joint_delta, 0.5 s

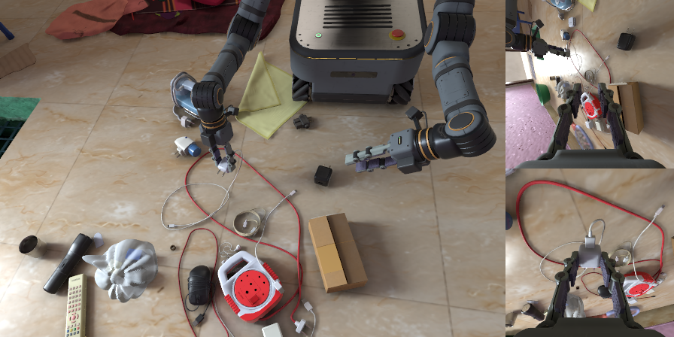R joints 20 24 83 27 -91 19, 559 -356 118, 21 5 -98, 36 93 12, 36. L joints 51 -5 50 47 -101 13, 619 4 254, -10 -75 -66, -4 66 -75, 30. Torso joints 16. Camera 1070 -85 915, -52 -19 -83, -17 98 -12

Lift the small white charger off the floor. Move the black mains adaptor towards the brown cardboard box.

R689412366577387531464 L500500501500500500500
